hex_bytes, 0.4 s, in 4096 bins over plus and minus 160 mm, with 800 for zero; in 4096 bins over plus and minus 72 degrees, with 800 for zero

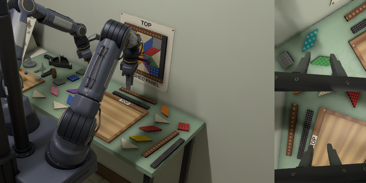R 9 856 1399, 0 100 -1, -26 -1 -97, 32. L -192 892 1619, 29 95 8, 28 0 -96, 46. Camera 991, 3 54 84, 100 -5 0

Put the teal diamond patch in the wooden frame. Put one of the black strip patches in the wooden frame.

8035689A18048039E8B478F964CAA67988828F4947
